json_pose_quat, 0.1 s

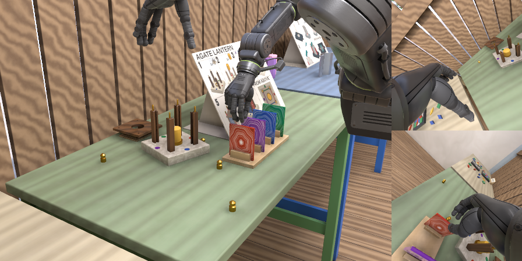R 391 -5 138, 0 -3 -100, 12 99 -3, 17, tips 13 25 104, 20 55 105, 5 55 105, -8 34 55, -18 33 49. L 422 320 384, 0 0 -100, -100 10 0, 81, tips 13 10 103, 18 -89 104, 3 -90 105, -11 -90 102, -24 -88 86. Base. Camera 30 973 502, 43 -83 -36, -89 -46 -1
{"right": {"position": [0.391, -0.005, 0.138], "rotation": [0.001, -0.059, -0.998, 0.013], "gripper": 0.017, "thumb": [0.013, 0.025, 0.104], "index": [0.020, 0.055, 0.105], "middle": [0.005, 0.055, 0.105], "ring": [-0.008, 0.034, 0.055], "little": [-0.018, 0.033, 0.049]}, "left": {"position": [0.422, 0.320, 0.384], "rotation": [0.001, 0.672, -0.741, -0.001], "gripper": 0.081, "thumb": [0.013, 0.010, 0.103], "index": [0.018, -0.089, 0.104], "middle": [0.003, -0.090, 0.105], "ring": [-0.011, -0.090, 0.102], "little": [-0.024, -0.088, 0.086]}, "base": [0.000, 0.000, 0.000]}

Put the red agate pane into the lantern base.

{"right": {"position": [0.392, -0.005, 0.136], "gripper": 0.020, "thumb": [0.013, 0.023, 0.104], "middle": [0.005, 0.056, 0.105], "ring": [-0.008, 0.035, 0.055], "little": [-0.017, 0.033, 0.050]}}
